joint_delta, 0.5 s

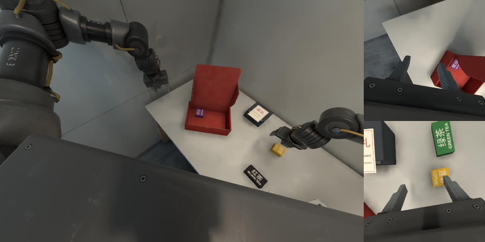R joints 84 60 -112 118 -63 -38 -10, 469 -428 115, 35 -19 -92, -46 -89 0, 80. L joints 104 34 -117 104 -59 -3 -1, 565 237 214, 21 -9 -97, 33 -93 16, 60. Torso joints 804. Base. Camera 116 16 704, 50 12 -86, 23 -97 0

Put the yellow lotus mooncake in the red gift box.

R497572499488541508437500 L499500500500500499500500 B500500500
